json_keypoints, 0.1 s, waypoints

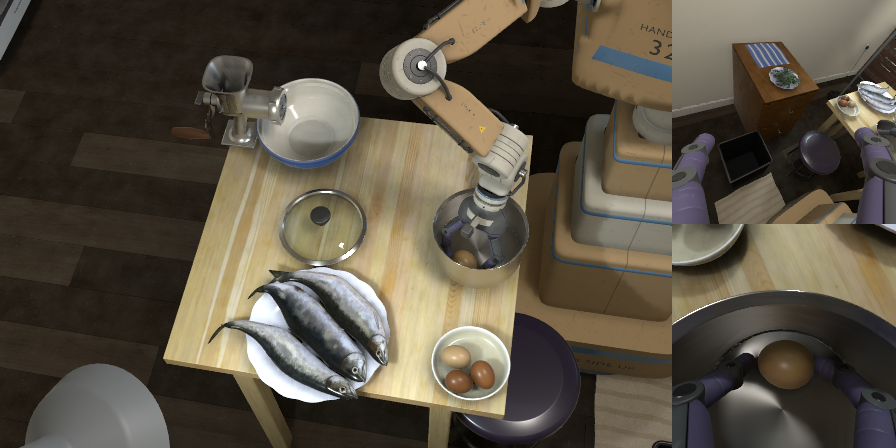R 370 -356 30, 38 -18 -91, -42 -91 0, 54, tips 0 -35 146, 0 36 147. L 431 301 408, 62 -53 -57, -45 -84 29, 126, tips 0 75 146, 0 -74 147. Camera 1118 -340 1465, -48 -17 -86, -20 98 -8
{"right": {"points": [324.7, -334.5, 139.0, 386.1, -323.0, 30.1, 354.8, -389.7, 30.3], "thumb": [0.0, -34.8, 145.8], "index": [0.0, 35.5, 146.7]}, "left": {"points": [356.0, 364.6, 476.2, 397.7, 239.0, 429.2, 463.7, 362.0, 386.1], "thumb": [0.0, 74.6, 146.0], "index": [0.0, -74.1, 146.5]}}

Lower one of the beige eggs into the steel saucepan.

{"right": {"points": [324.1, -334.2, 146.7, 386.5, -320.8, 37.9, 353.3, -391.5, 38.1], "thumb": [0.0, -37.3, 145.9], "index": [0.0, 37.5, 146.8]}, "left": {"points": [355.9, 364.7, 476.2, 397.7, 239.1, 429.1, 463.8, 362.1, 386.2]}}
